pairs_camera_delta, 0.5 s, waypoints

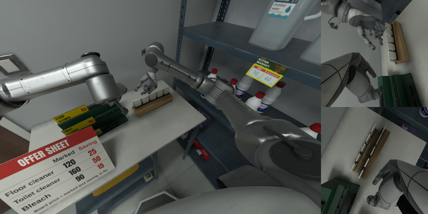R -118 -91 663, -73 64 25, 56 33 76, 19, tips 14 26 134, 17 75 135, 7 47 81, -11 43 71. L -225 -31 568, -53 41 74, -35 69 -63, 20, tips 14 -25 134, 17 -76 136, 7 -47 81, -11 -43 71. Base. Camera 656, 0 -68 -73

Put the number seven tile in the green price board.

R: position x=-13 y=-28 z=+50 rotation rx=-14.1 ry=+3.2 rz=-15.3 grip=+1 thumb thumb_x=+1 thumb_y=+0 thumb_z=+0 index index_x=+0 index_y=+0 index_z=+0 middle middle_x=+0 middle_y=+0 middle_z=+0 ring ring_x=+0 ring_y=+0 ring_z=+1 | L: position x=+0 y=+0 z=-1 rotation rx=+0.0 ry=+0.0 rz=+0.0 grip=-1 thumb thumb_x=+0 thumb_y=+0 thumb_z=+0 index index_x=+0 index_y=+0 index_z=+0 middle middle_x=+0 middle_y=+0 middle_z=+0 ring ring_x=+0 ring_y=+0 ring_z=+0 | base forward=+0 left=+0 turn_left=+0.0
